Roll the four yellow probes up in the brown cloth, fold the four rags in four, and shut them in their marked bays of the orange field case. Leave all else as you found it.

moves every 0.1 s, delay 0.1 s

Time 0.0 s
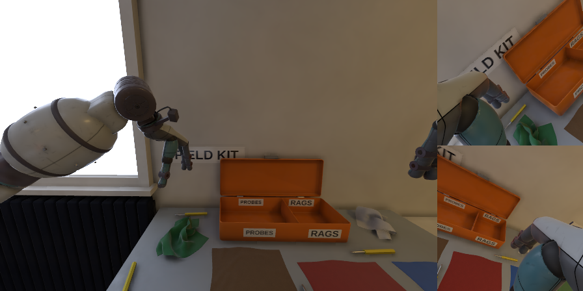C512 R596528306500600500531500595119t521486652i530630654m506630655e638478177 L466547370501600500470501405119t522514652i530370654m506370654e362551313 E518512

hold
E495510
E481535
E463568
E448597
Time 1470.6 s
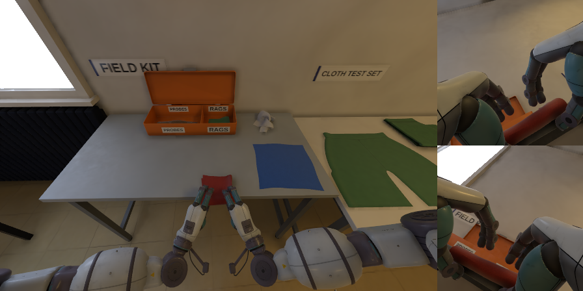C545 R509653327468541585485409539042t522526653i530589654m506588654e633604275 L488655327531539587487592463052t522478653i530404655m506406655e362619247 E500545

R500499499498500500500t500506499i500496499m500498499 L500498499497500501500t500498500i500505500m500506500
R500498499498500499500t499500500i500499500m500499500 L500497500497500501500t500497500i500505500m500505500
R500498500498500499500t500502500i500497500m500497500 L500498499497500501500t500496500i500505500m500505500
R500498500498500499500t500501500i500499500m500500501 L500498499497500501500t500496500i500505500m500503500
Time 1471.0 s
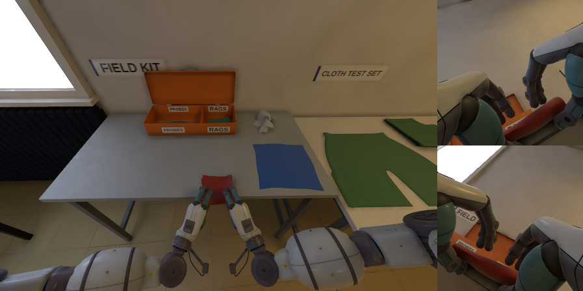C545 R508653326469544584484410541036t521529653i530586654m506586654e634603275 L488654326530543585486590460040t522472653i530411655m506413655e361618247 E500545

Rt501509499i500495499m500498499 L500498500t500496499i500503499m500502499
R500498500498500499500t500501500i500498500m500497500e501496503 L499497500498500501500t500499500i500501500m500502500
Ri500501500m500499500 L500497500497500501500m500501500
R500498500499500500500t500506499i500496499m500497499 Lt500493498i500505499m500502499
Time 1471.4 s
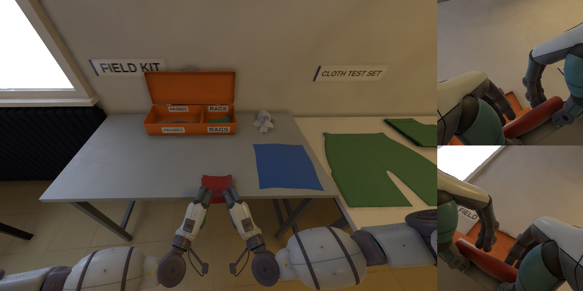C545 R508652326469546583484411543028t522534652i530582654m506584654e634603275 L488654326530545584485589457032t522468653i530415654m506416654e360617247 E500545

Rt500499500i500500501m500499500 Lt500499500i500501500m500501500
Rt500500501i500501500 Lt500497500i500502500m500501500
Rt500506499i500496499m500497500 Lt500491498i500505499m500503499
Rt500499500i500499500m500501500 Lt500501500i499500500m499500500
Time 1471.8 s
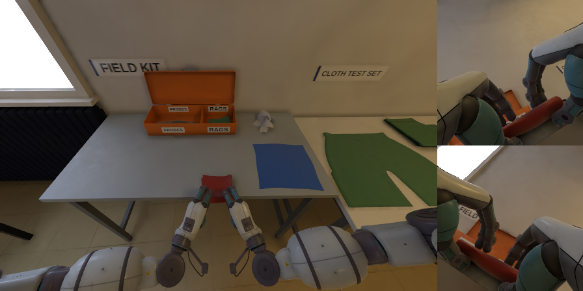C545 R508652326469547583484412544028t522534653i530582654m506583654e635602276 L488653326529547583484588455029t522466653i530417654m506417654e359617247 E500545

Rt499498501i500501501 Li500498501m500499501
Ri500503501 Li500497501m500498501
Lt500502501
hold
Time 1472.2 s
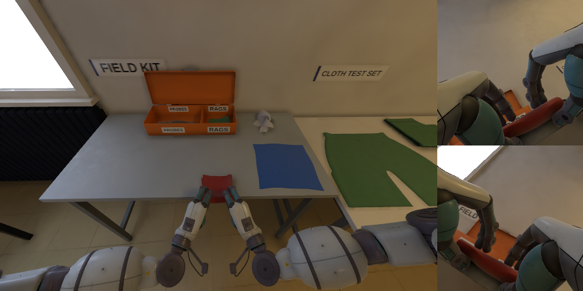C545 R509652326469547583484412544030t521533654i530582655m506584654e635602276 L488653326529547583484588455030t521467653i530417655m506417655e360617247 E500545

Rt500503499i500498500m500497500 Lt500498500i500502500m500502500
Rt501506499m500499500 Lt500495499i500503499m500502499
Rt500502500i500499500 Lt500499500i500501500m500501500
Ri500499500m500500501 Lt500497500i500502500m500501500
Rt500506499i500495499m500497500 Lt501492498i500506499m500503499
Rt501516495i500489497m500494498 Lt500499500i500502500m500502500
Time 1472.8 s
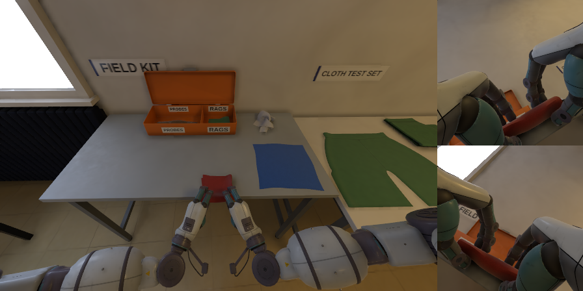C545 R509652326469547583484412544025t521536653i530581655m506582654e635602276 L488653326529547583484588455025t522464653i530419654m506419654e360617247 E500545

Rt502523493i500485496m500491497 Lt500499500i500501500
Rt502515495i500490497 Lt500492498i500505498m500503499
Rt501509497m500497499 Lt499501501i500500501m500501501
Rt500505499i500494499m500499500 Lt500497500i500502500m500501500
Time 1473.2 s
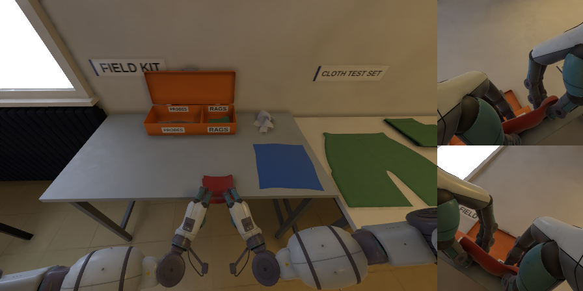C545 R509652326469547583484412544006t523548650i530574653m506575653e635602276 L488653326529547583484588455016t522459652i530424654m506421654e360617247 E500545

Rt500511496i499490497m500497499 Lt499505502i500497502m500499501
R500499500t501513496i499489497m500495499 L500499500t500502501i500499500m500501500
Rt501511497i500490497m500496499 Lt500495499i500504499m500503499
Rt500509497i500491497 Lt500499500i500501500m500501500
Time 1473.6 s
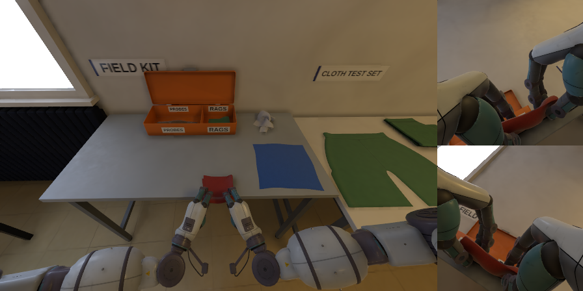C545 R508652326469547583484412544005t523548651i529573654m505574653e635602276 L488653326529547583484588455017t521460653i530423655m506422655e360617247 E500545

Rt500508497i500492497m501497499 Lt500497500i500501500
Rt500513496i500489496m501495499 Lt501492498i500504499m500502499
Rt500513495i500488496 Lt500499500i500502500m500502500
Rt500514495m500495498 Lt500498500i500501500m500501500
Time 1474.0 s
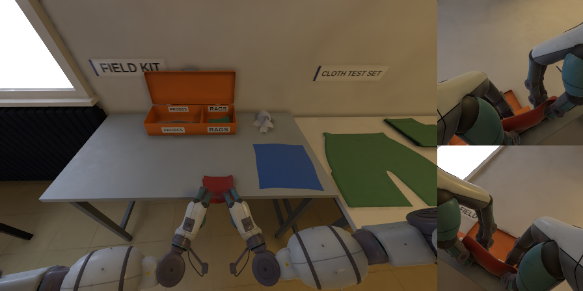C545 R509652326469547583484412544002t523550650i530572653m506573653e635602276 L488653326529547583484588455010t522455653i530426654m506424654e359617247 E500545

Rt500512496i499489496m500495498 Lt500492497i500505498m500503499
Rt500510497i499490497 Lt502484494i500510496m500506498
Rt500511496i499489496 Lt502485495i500510497
Rt500515494i500487495m500494498 Lt502484494i500511496m500505498
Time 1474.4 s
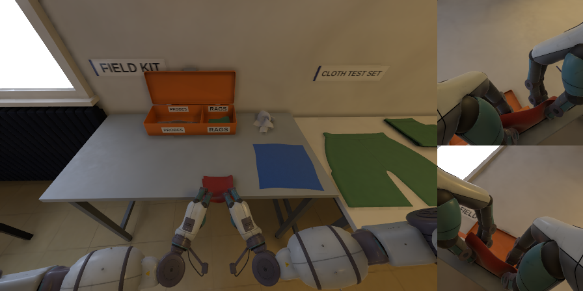C545 R509652326469547583484412544001t523550651i530572654m506573653e635602276 L488653326529547583484588455001t522451651i530429653m506428653e359617247 E500545

Ri500486495 Lt502483494
R500499500 L500499500i499512495m500505498
Li499512496
Rt500516494
Rm500494498 Lt502482493
Li499513495
Ri499486495
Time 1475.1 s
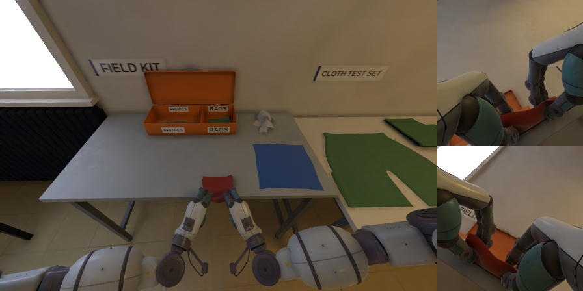C545 R509651326469547583484412544001t523550651i530571654m505572654e635602276 L488653326529547583484588455000t522450652i529429654m505430653e359617247 E500545

Rm501494497
hold
Rt501517494
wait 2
R500497501498500500500i500485494m500493497 L500497501498500500500
R500493502496500500500 L499493502496500500500
R500487505493500499500 L499486505493500501500
